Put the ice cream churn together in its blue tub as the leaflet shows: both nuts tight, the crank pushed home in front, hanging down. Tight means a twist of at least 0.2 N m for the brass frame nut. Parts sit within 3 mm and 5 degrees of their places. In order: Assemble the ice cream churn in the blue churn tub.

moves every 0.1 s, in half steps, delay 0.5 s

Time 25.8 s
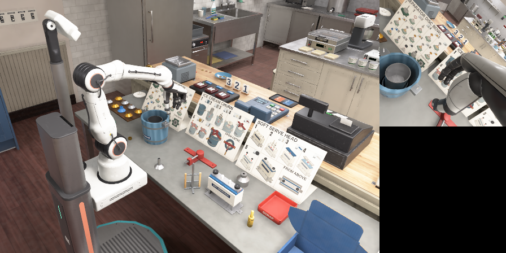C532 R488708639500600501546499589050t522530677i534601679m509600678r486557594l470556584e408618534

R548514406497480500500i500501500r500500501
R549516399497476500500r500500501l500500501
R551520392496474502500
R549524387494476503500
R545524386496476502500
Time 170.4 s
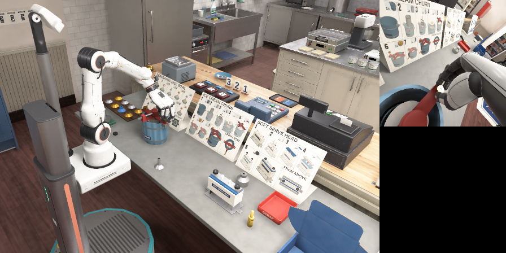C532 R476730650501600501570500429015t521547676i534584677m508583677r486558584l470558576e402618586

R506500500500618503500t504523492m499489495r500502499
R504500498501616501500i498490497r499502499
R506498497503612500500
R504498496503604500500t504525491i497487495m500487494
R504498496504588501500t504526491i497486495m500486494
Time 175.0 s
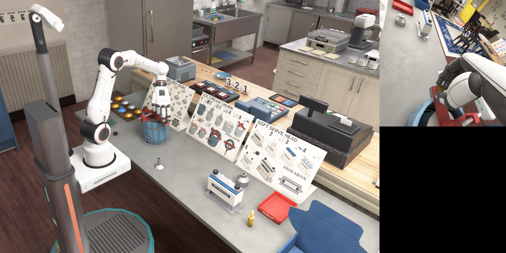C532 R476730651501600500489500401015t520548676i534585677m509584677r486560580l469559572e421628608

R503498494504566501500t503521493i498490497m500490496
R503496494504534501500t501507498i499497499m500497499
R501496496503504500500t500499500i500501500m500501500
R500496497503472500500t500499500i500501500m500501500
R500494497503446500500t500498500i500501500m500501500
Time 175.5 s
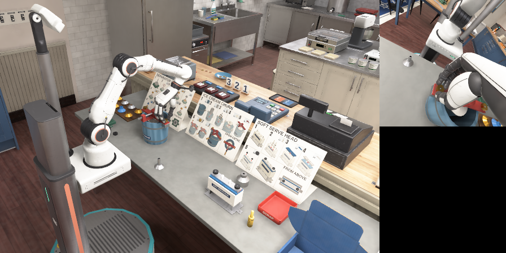C532 R477730651501600498408500460015t521549676i534586677m509584677r486561579l469559572e433632605

R500496497501420499500t500498500i500502500m500502500
R500498500499400499500t500496500i500503500m500502499
R499498501499390499500t500497500i500502500m501502499
R497498500499386499500i500500499
R496498499499384499500i500499500
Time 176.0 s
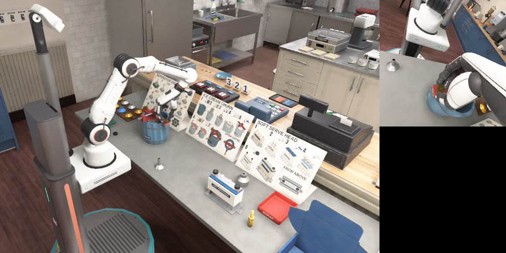C532 R477730651500600500406500466019t521547676i534588678m508587677r486561579l469559572e432631604

R497498500497386497500
R497498500497384497500t500499500i500501500m500501500r500498506l501498505
R496496499499386499500t500498501i500502501m500501501r500498505l500498505
R497496497499386499500m500502501r500497510l500497508
R497498497501388499500l500499505
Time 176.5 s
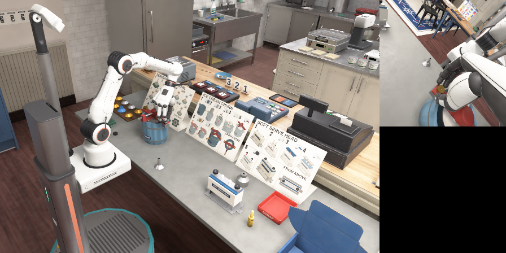C532 R477730651499600502487502401025t521543676i534590677m509590677r486561579l469559572e420627606

R496498496501392499500t501499500i499500500r500500505l501500504
R497498494501402499500t501503500i499496500m500497500r500500504l501499504
R497500497501420499500t500506500i500494500m500495500
R497500497504440498500t500505500i500494500
R499500499504468498500t500499500i500494500m500495500r500500501
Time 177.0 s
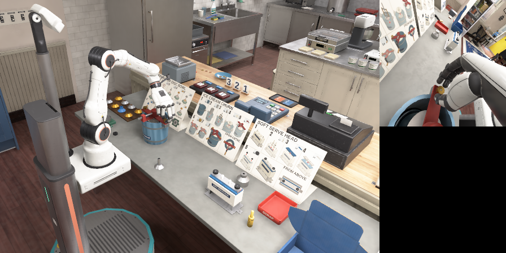C532 R476730651499600500583501444029t521541677i534592678m509592678r486557589l469556580e402618586

R500498497m500495500
Rt500508498i499496499m500498499
Rt502520495i498492497m499494497r500500496l501501497
R500500500500506500500t503529491i498487495m499490495l501501496
R501500499500534500500t502524492i498488495m499491496r500500496
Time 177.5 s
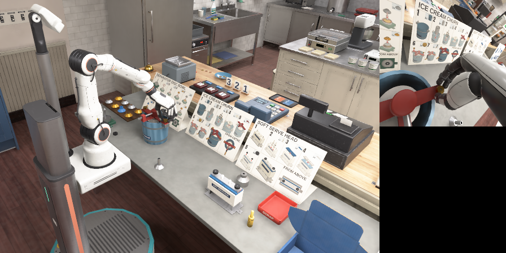C532 R476730650500600499600500506021t521545677i534586679m509587678r486557593l469555584e392616569

R503498500500566500500t502525491i498487495r500500496l501501496
R503498503500580500500t503527491i497487495m500490496r500500496
R503498503500582500500t503529489i497485494m500489494r500501496l501501497
R503498500499580501500i497486495m500489495r500501496l500501497
R503498500499582501500t505528490i497487495r499501496l500501497
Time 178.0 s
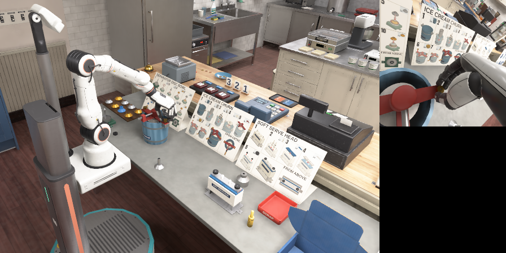C532 R476730650500600500600500502016t521547676i534583678m509584677r486557590l470556581e393616570

R504498501499582501500r499501496l500501497
R504498501499582501500
R503498500499580501500m499489495r500502498l500501498
R503498500499582501500
R503498500500584500500t506526491r500502498l500501499
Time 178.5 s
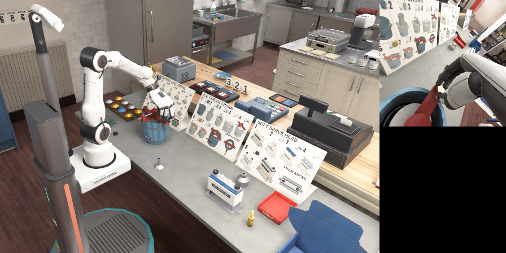C532 R476730651500600501569500428015t520548676i534583678m509584677r486558583l470558575e405619590

R503498500501584501500
R503498500501580501500
R503498500501574501500
R503498500501570501500
R503498500501564501500t505526490i497485494m500488494
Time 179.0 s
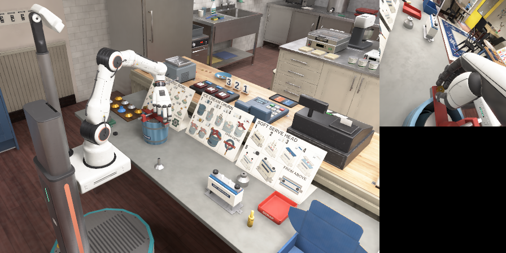C532 R476730651501600500506500400015t520548676i534583678m508585677r486560580l469559573e418626606

R503498500503560500500
R501498499503558500500t505527490i497483494m500487494
R501498499503554500500t504528489i496482493m499485494
R501498499501550501500t504529489i496481493
R501498499503546500500
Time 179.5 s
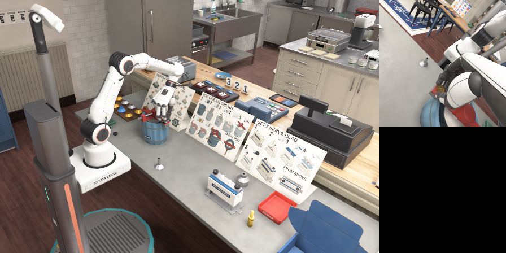C532 R477730651500600499439499421015t521549676i534585678m508585677r486561580l469560572e429631609

R501498499503540500500
R501498499503530500500
R500498500501518499500t504522492i497486495m500489495
R500496500t501508498i499495499m500496499
R500496500503498500500t500499500i500501500m500501500
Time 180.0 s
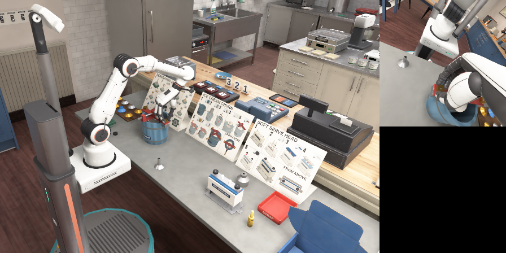C532 R477730651500600499408499462014t521550676i534585678m508585677r486561580l469560572e433632605

R500496500503488500500i500501500
R500496500501474499500t501499500i500502500m500501500
R500498500500454500500t500498500m500501500
R500498500500436500500t500495500i499504499m500504499r500499502l500499502
R499500501500428500500t500494500i499504499m500505499r500496504
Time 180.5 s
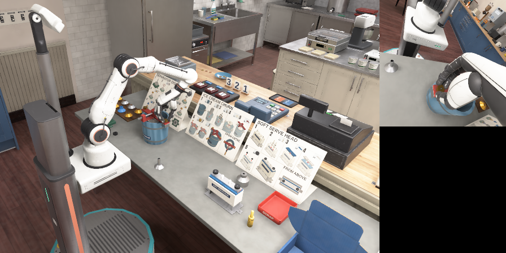C532 R477730650500600499402500480016t520549676i535586678m508586678r486561580l469560572e433631602

R497500500499430499500t501501501i499495500m501501500r500497514l501496512
R497500500497446500500m501502501
R499498499497464500500i500495500m501502501
R499500499499480499500t500505500i500500499
Rt500505500m500501500
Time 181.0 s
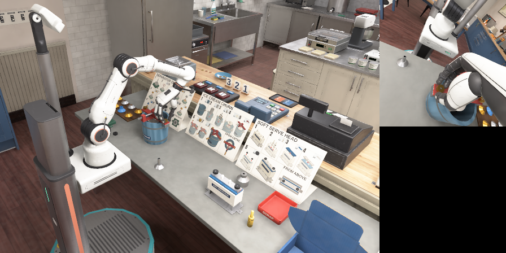C532 R477730651500600501422501437027t520543676i534591678m508592677r486559582l469559574e430631607

R499498499t500501500i499498500m500499500
Rt501511496i498491498m499494498r500500498l501500498
Rt502521492i498486496m499489496r500500496l501501496
Rt502524491i498486495m499489496r500500496
R497498497500506500500t502526490i497484495m500490496r500500496l501501496
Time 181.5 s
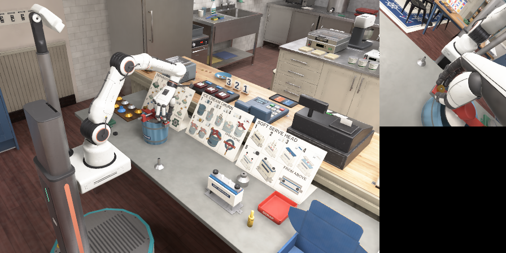C532 R477730651500600500444500417022t521548677i534588678m509594678r486557594l469555584e427631609

R497498497500516500500t502529488i497483494m500489495r500500496l501501497
R497498497501528501500t503530488r500500496l501501497
R497498497501538501500r500501496l500501497
R497496497500544500500m500489496r500501496l500501497
R497496497500546500500
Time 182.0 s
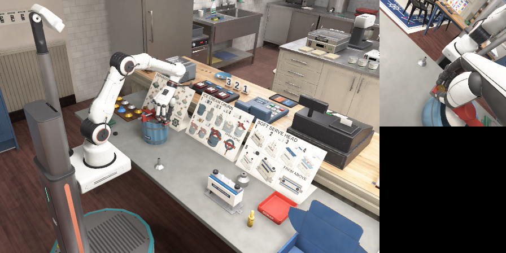C532 R477730651500600500444500417015t522551676i534585678m508589676r486557590l470556581e427631609

R496498499501548501500m499488495r499501496l500501497
R496498499501546501500
R496496499503542500500
R494496500503536500500t509529488m500487495r500502498l500501499
R496496502503530500500
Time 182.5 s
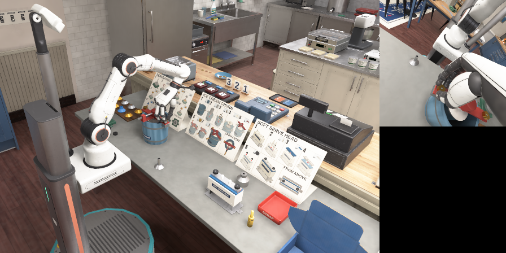C532 R477730651501600499418500442013t519552675i535583678m509590676r486558583l470558575e431632607

R494496503501522501500
R494496503501514501500
hold
Rt510529488r499501500
R494496503503502500500
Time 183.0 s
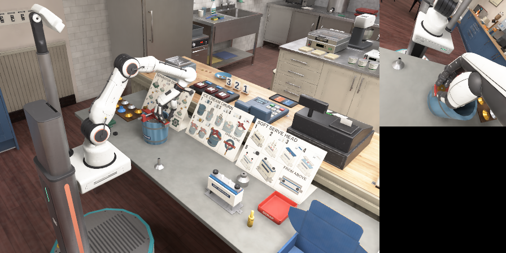C532 R478730650500600499403500475013t518552675i535582677m508590677r486560580l469560572e433631603

hold
hold
Rt505515495i497492497m500493497
R494496503500498500500t499500500i500499500m500499500
R494496503500488500500t500499500i500501500m500501500
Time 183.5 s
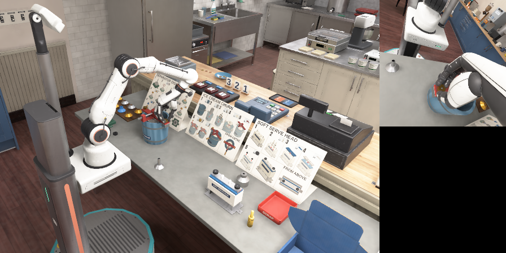C532 R478730650500600499402500480013t518552675i535582677m508590677r486561580l469560572e433631602

R496496504501474501500t500499500i500502500m500502500
R496496504501454501500t500499500i500502500m500502500
R496498502500438500500t500499499i500502499m500503500
R496498502499430499500t501493500i499506500m500504501r500497504l501497503
R497500500499432499500t503497501i498501500m500499501r501496514l501496512
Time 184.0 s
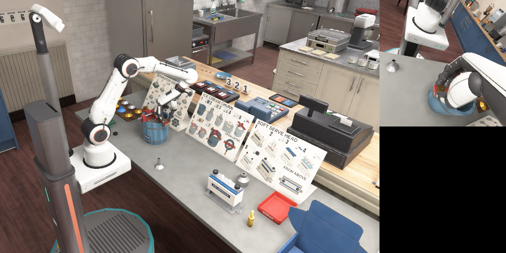C532 R477730650500600499403500476016t518550676i536584678m508591677r485561580l469560572e433631603

R497500500500446500500t503497502i498501501m500492501
R499500499500464500500t502498501i499500500m500488500l501499508
R500498497497482500500t501502500i499499500m501500500
Rt501515496i499492498m500497497r500501498l501500499
Rt502528491i498486496m500492495r500500496l501500496
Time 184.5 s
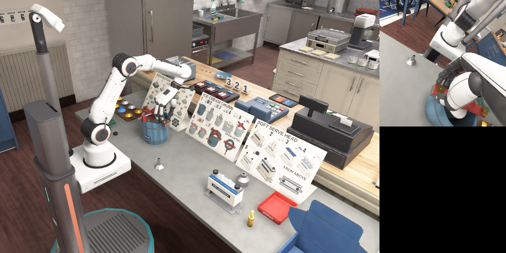C532 R477730651500600501435500424026t520544676i534589678m509594678r486557589l469556580e429631608

Rt503533487i498483494m499486493r500500496
Rt503525491i498487496m499489496r500500496l501501496
Rt503525491i497487496m499488495r500500496l501501496
R497498497501504499500t503529488i497486495m500486494r499500496
R497498497501514499500t504530488i497485495m500486494r499501496l500500497
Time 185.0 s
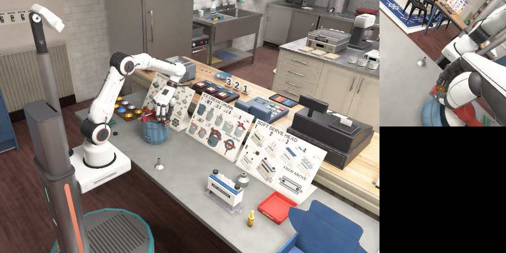C532 R477730651500600500444500417016t522550676i534586678m509588677r486557591l470556583e427631609

R497498497500528500500r500501496l500500497
R497498497501540501500r500501496l500501497
R497498497501546501500
R497498497501546501500t507531488m500485494r499502498l500501498
R496498499501548501500
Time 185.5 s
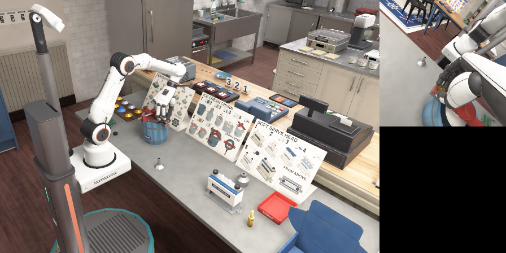C532 R477730651501600500440500420014t521551675i534584677m508588677r486557585l470557577e428631609

R494498500501548501500t511531488r500502498l500501498
R496498502501542501500
R497498500501536499500t514531488m498484493r500502499l500501499
R497498497501530499500
R497498500503522500500
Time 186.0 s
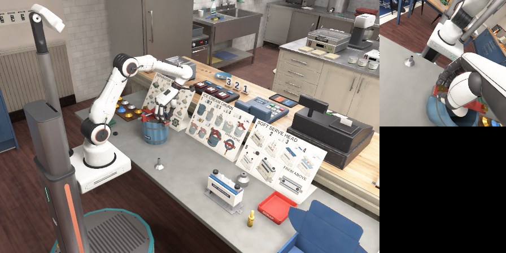C532 R477730650500600499414500450014t515551675i534583677m509589677r486559581l469558573e432632606

R496498502503514500500
Rt503529489i497486495m500482493
Rt497527489
R497498506501502501500
hold
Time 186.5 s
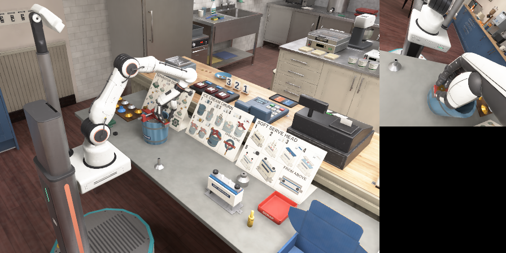C532 R477730650500600499402500479010t529554675i534581677m508589677r486561579l469559572e433631603

Rt490513495i498486495
R502498504t493508497i498487495m500491496r499500501l500500501
R502498504501498499500t491494502i499496498m501499499r500497504l501500504
R502498504501492499500t488477506i500506499m501507501r500499507l501497509
R502498504501482499500t487471507i500509500m501510502r500498508l501497510
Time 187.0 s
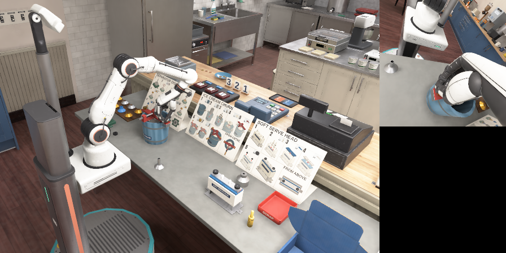C532 R477730650499600499402499481000t536570669i533582678m508582676r486561579l469559572e433631602

R502498504503464500500t485469508m500510503
R500504506501442501500t484471506m500505501r500500503l501499504
R496506504499432501500t487483502m500501500r500500503
R497500503499428499500t497498500r500500503
R497498500499436499500t502514499i500496500m500494500r500499504
R499500499497454500500t504519499i500490500m500489500
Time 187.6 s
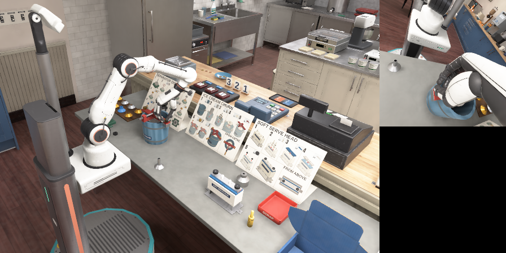C532 R477729650501600501406501466023t528547675i533591677m509591678r486558589l469556583e432631603

R499500499497472500500t503511499i500493500m500494500
Rt503508497i500500499m500499498r500500499l500500499
Rt503519493i499497497m499497496r500500496l501501497
R498500496500500500500t504531489i498491496m499491495r500500496l501501496
Rt504533488i498489496m499490495r500500496l501501496
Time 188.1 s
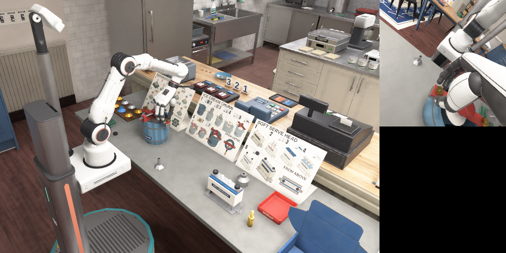C532 R477730651500600501440500420024t519542677i533587678m509587678r486558594l470555584e428631608

Rt504532489i498487496m500491497r500500496l501501496
R500498494r500500496
R504498498r500501496l500501497
R506500500500506500500r500501496l500501497
R507500498500516500500i498486495m499490495r500501496l500501497
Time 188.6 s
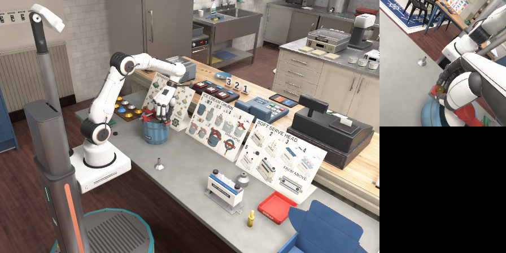C532 R477730651500600500445500417016t521546676i533585676m508582674r486557589l470557580e427631609

R506500497501528499500
R504500496501538499500t504529489m499488495r499501497l500501497
R504498496501544499500
R503498497500546500500
R501498496500546500500t508528490i497486495r500502499
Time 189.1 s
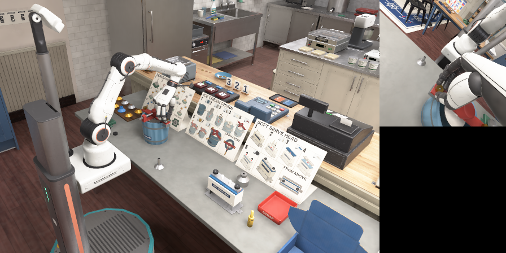C532 R477730652499600500437499422015t520548676i534585677m508584676r486558583l470558575e429632609

R501498496501546499500
R501498496503542500500t511527490i496485495m500487494r500502499
R501498496503536500500
R500498497503530500500t514526490
R501498496501522499500
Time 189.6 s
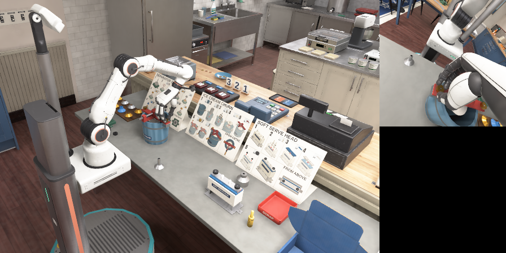C532 R478730651500600499411499453013t515550675i534585677m508584676r486560580l469559572e433633607

R503498494501514499500t514526490i497483493m500490495
hold
hold
Rt512519494i497486495m500493497
R501496493500502500500t504507498i499495499m500498499
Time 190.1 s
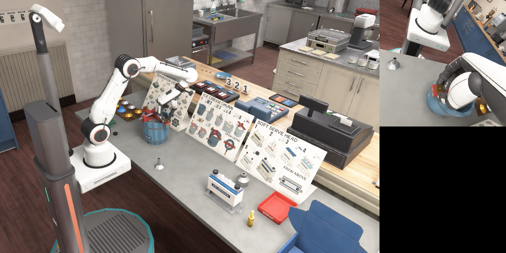C532 R478730652500600499402499479011t515551674i534586678m508581675r486561580l469559572e434632604

Rt500499500i500501500m500501500
Rt500499500m500501500
Rt501498500i500502500m500502500
Rt501498500i500502500m500502500
Rt502494500i500505500m500505500r500499502l500499502
Rt505492501m501507501r500500505
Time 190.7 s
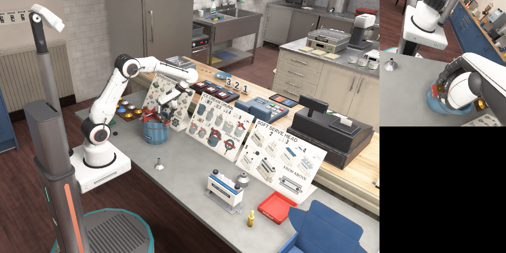C532 R478730652500600500402500480015t514549675i534588678m508582675r486561580l469559572e434631603

Rt505494502i499502501m501508502r500498505l501497507
Rt504497502r500497509l501498505
Rt502499501m500502501l501497505
Rr499501505l501498504
Rt501500500r500500503
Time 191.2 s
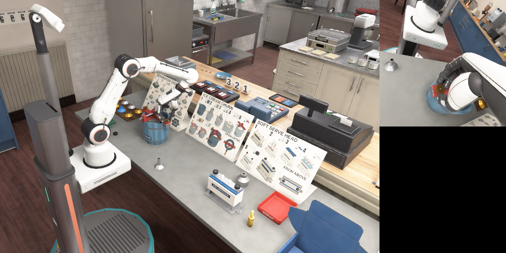C532 R478730651500600500402500481026t516543675i534593677m508589676r486560582l469558574e434631603

Rr500500503l501500502
Rl500501502
hold
Rr500499501l500501502
hold
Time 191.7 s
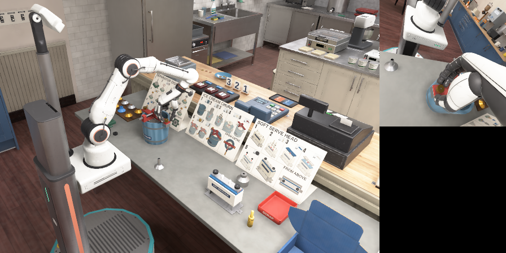C532 R478730651500600500402500481032t521540677i533593678m508594678r486558592l470554582e434631603

R497498497
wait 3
R500478497
R500458497
R499446499
R499448499
R499466499
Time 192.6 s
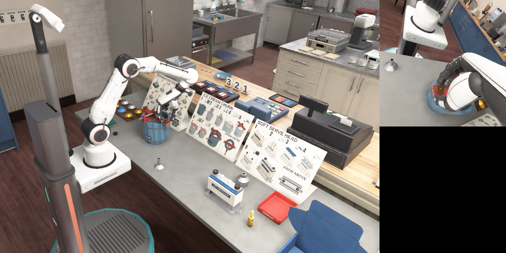C532 R478730651500600500402500481032t521540677i533593678m508594678r486557594l470555585e434631603

hold
hold
hold
hold
B500499500
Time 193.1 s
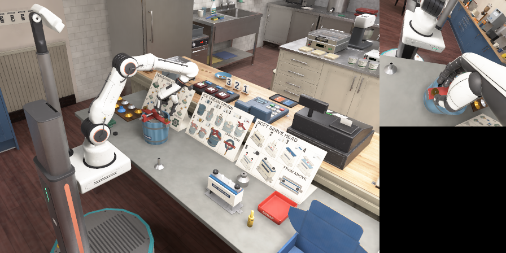C532 R478719651500600500402500481032t521540677i533593678m508593678r486557594l470555585e431629601

B500495500
R500498497 B501490500
B501484500
B501479500
B501473500
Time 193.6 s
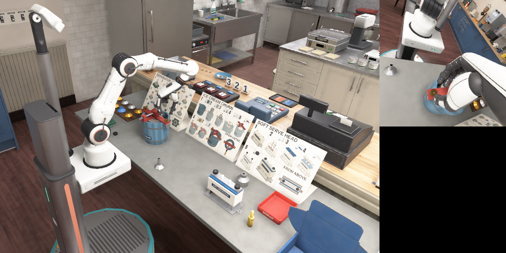C532 R478719651500600500402500481032t521540677i533593678m508593678r486557594l470555585e431629601

B502468499
B502463499
B502459500
B502454500
B503450500
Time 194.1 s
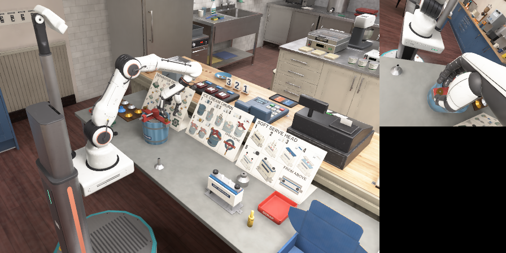C532 R486719643500600500402500481032t521540677i533593678m508593678r486557594l470555585e438629594

B503446499
B503443499
B503440500
B503437500
B504434499
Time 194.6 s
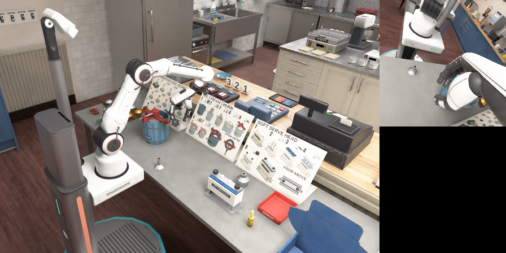C532 R502718628500600500402500481032t521540677i533593678m508593678r486557594l470555585e456629578

B504431499
B503431499
B503429500
B504427500
B504426499
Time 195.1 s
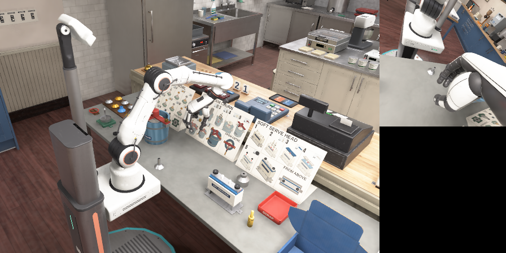C532 R530718602500600500402500481032t521540677i533593678m508593678r486557594l470555585e481629554

B504427499
B504427499
B504427499
B504429500
B504431500
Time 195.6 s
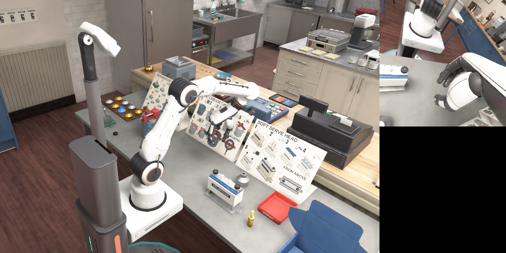C532 R556719577500600500402500481032t521540677i533593678m508593678r486557594l470555585e509629527

B503432499
B503435499
B503437499
B503441499
B503443500
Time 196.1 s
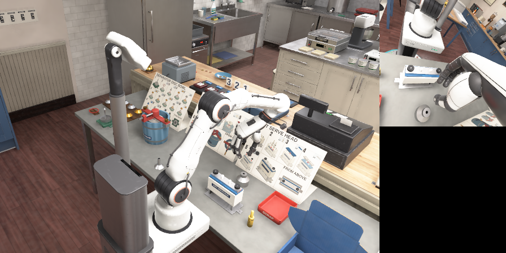C532 R588719547500600500402500482032t521540677i533593678m508593678r486557594l470555585e538629500

B503447500
B503452500
B502456500
B502459499
B502464499
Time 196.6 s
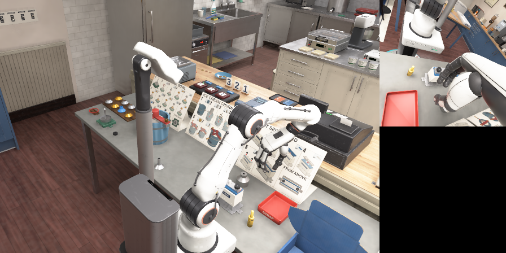C532 R610719525500600500402500482032t521540677i533593678m508593678r486557594l470555585e563629476

B502470500
B501475500
B501480500
B501485500
B501491500
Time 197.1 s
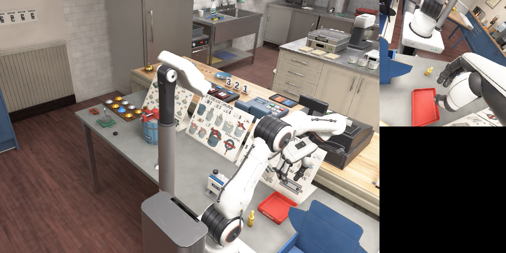C532 R628718508500600500402500482032t521540677i533593678m508593678r486557594l470555585e580629459

hold
hold
hold
hold
hold
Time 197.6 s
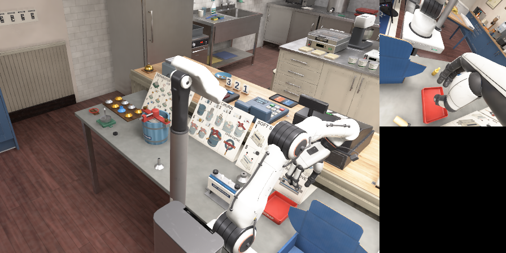C532 R635719502499600500402499482032t521540677i533593678m508593678r486557594l470555585e588629452

Rt500499500i500503500m500499500
Rt500489502i499515503m499489492
Rt500470503i496534503m499474470
Rt501459501i494544499m500471447
Rt501460497i492534496m499484444
Rt501473495i493522495m501495463
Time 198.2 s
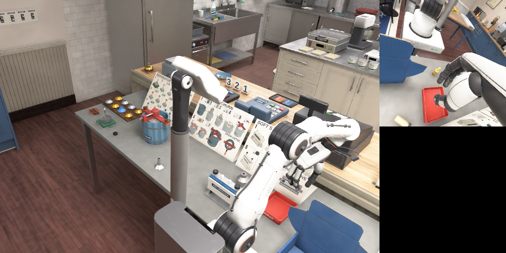C532 R635719502500600500402500482032t521540677i533593678m508593678r486557594l470555585e588629452

Ri494509497m502498486
Rm501500494
Rt500498500
hold
hold
